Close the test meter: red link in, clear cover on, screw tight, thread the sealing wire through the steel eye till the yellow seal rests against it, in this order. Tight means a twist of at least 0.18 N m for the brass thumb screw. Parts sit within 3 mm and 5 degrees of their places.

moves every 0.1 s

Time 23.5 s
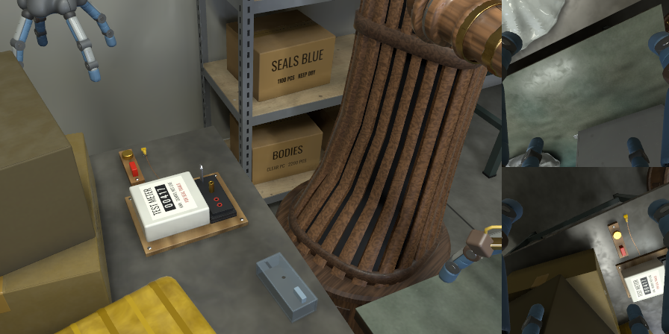C539 R404628501500600500571500429196t500390679i609500679m500609679r391500679e494581548 L587631339500600500429500571195t500610679i610500679m500390679r390500679e560554440

R501499501 L501499501
R504499501
R510499500
R521499498
R533499496
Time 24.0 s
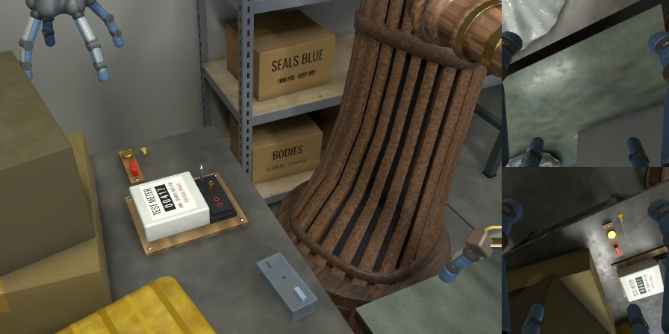C539 R410628500500600500571500429196t500390679i609500679m500609679r391500679e497583549 L587631339500600500429500571195t500610679i610500679m500390679r390500679e561554440

R540500494
R542500494
R534500495
R522500498
R511500500
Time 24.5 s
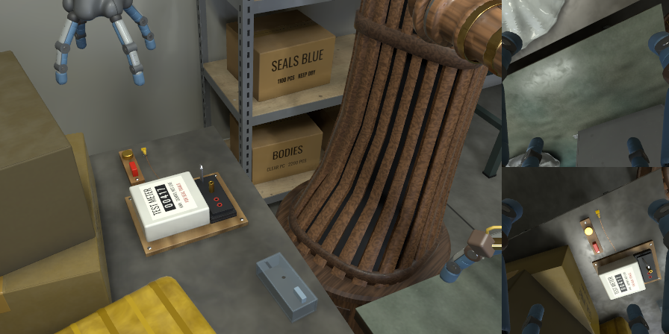C539 R427628497499600500571501429196t500390679i609500679m500609679r391500679e509589554 L587631339500600500429500571195t500610679i610500679m500390679r390500679e561554439

R504500501
hold
R500499501
hold
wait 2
R501499502
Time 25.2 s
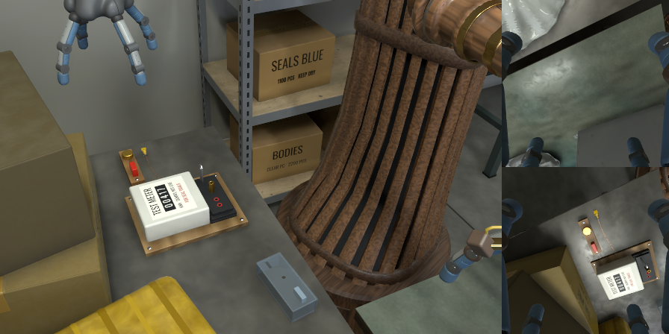C539 R428628497500600500571500429196t500390679i609500679m500609679r391500679e510589554 L587631339500600500429500571195t500610679i610500679m500390679r390500679e561554440

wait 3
Ri503500499r497500499
Ri513500494r487500494
Ri523500489r477500489
Ri526500486r474500486
Ri521500486r479500486
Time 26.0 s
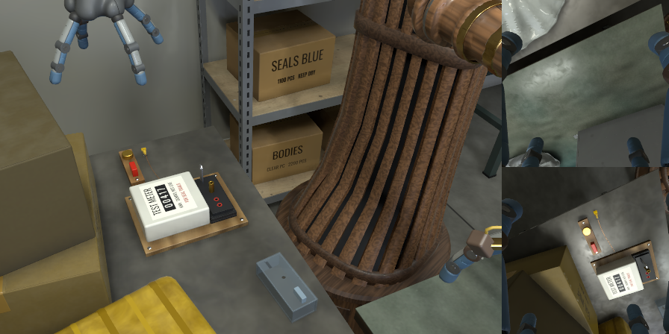C539 R428628498500600500571500429196t500390679i626500672m500609679r374500672e510589554 L587631339500600500429500571195t500610679i610500679m500390679r390500679e561554440

Ri514500489r486500489
Ri509500493r491500493
hold
Rt500501500
R501499501500502500500t500506500m500494500
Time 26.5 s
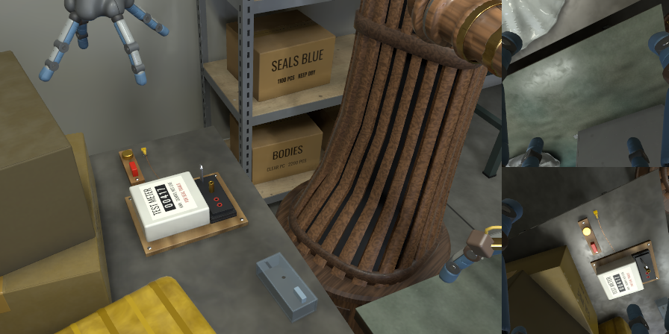C539 R428628498500600500571500429196t500391679i645500659m500609679r355500659e510589554 L587631339500600500429500571195t500610679i610500679m500390679r390500679e561554440

R501498500500505500500t500511500m500489500
R502497497500510499500t500511500m500489500
R502497495501516499500t500509500m500489500
R503497495501517499500t500506500m500489500
R502497497501513499500t500505500m500489500
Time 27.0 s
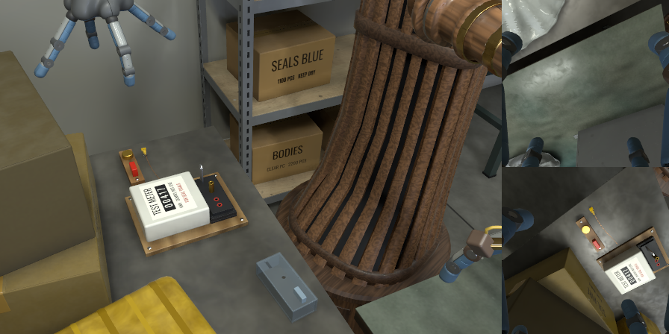C539 R429627496502600501554500416168t500406679i644500659m500593679r356500659e509589552 L587631339500600500429500571195t500610679i610500679m500390679r390500679e561554440

R501496498500510499500t500505500m500489500e503496483
R501497498500509499500t500507500m500489500e509495476
R503498497500509499500t500508500m500489500e509494476
R502498498501509500500t500508500m500489500e507494480
R502498498501509500500t500508500m500489500e505494482
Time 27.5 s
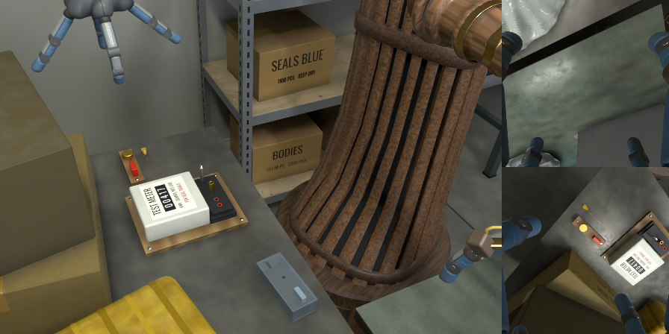C539 R429626494504600501539499408143t500415679i644500659m500578679r356500659e514587543 L587631339500600500429500571195t500610679i610500679m500390679r390500679e561554440

R502497496501515499500t500508500m500489500e506492476
R503496493501525498500t500508500m500488500e507489470
R505494490500531497500t500508500m500488500e507487469
R505494490500532497500t500508500m500488500e505487473
R504494491500532497500t500511500m500487500e504488477
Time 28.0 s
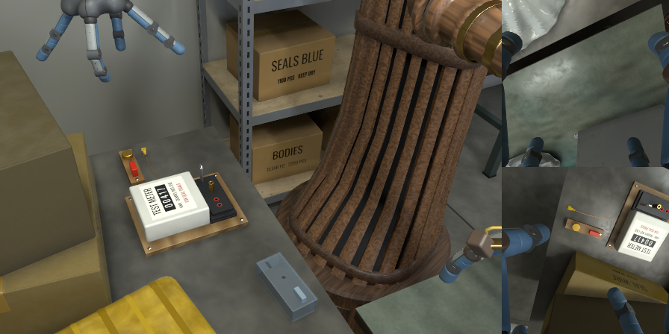C539 R431624489508600499491499400110t500429679i644500659m500559679r356500659e518582530 L587631338500600500429500571195t500610679i610500679m500390679r390500679e560554440

R504495492500533497500t500512500m500487500
R504495491499533497500t500512500m500487500
R504496491499532498500t500513500m500487500
R505496491498532498500t500513499m500487499
R505498492498532498500t500513499m500486499e510492485
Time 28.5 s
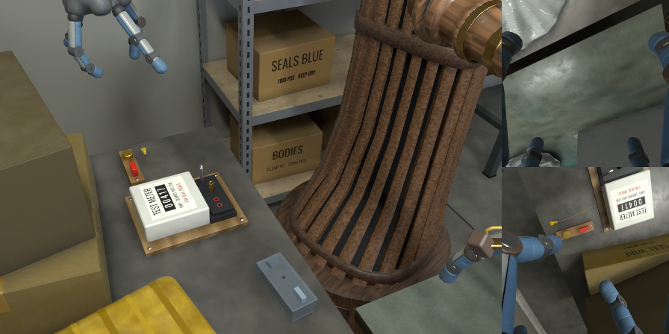C539 R433622483510599491434500425071t500449679i644500659m500539679r356500659e522578522 L587631339500600500429500571195t500610679i610500679m500390679r390500679e561554440

R504498493498529498500t500513500m500487500
R504498494498524499500t500512500m500489500
R503499496498518499500t500512500m500495500
R501499498499511499500t500512500m500496500
R501500500500505500500t500512500m500498500
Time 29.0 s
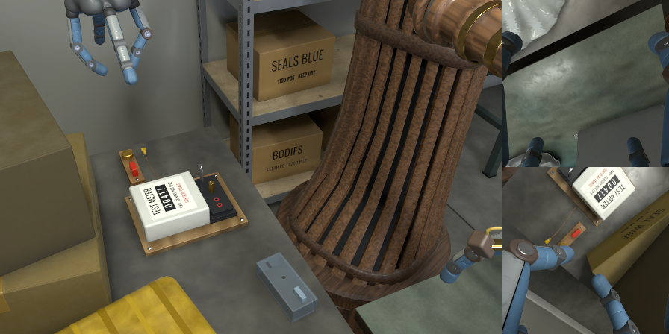C539 R435621480507599484409500458038t500468679i644500659m500526679r356500659e528576518 L587631339500600500429500571195t500610679i610500679m500390679r390500679e561554440

Rt500508496i500500499m500484493r500500499
R500500502500500500500t500501500i502500498m500499500r498500498
Rt500501501i504500497m500502501r496500497
R500499501i503500497r497500497
Ri503500497r497500497
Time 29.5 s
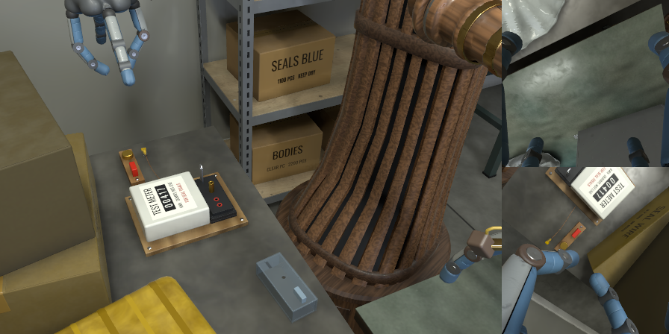C539 R435621479507599485409500459027t500476679i645500659m500523679r355500659e528576518 L587631339500600500429500571195t500610679i610500679m500390679r390500679e561554440

hold
R500501502
R500503502e498502497 L500498502e499502498
R501505502e498505497 Le499504498
R501507501e498507497 Le498505497
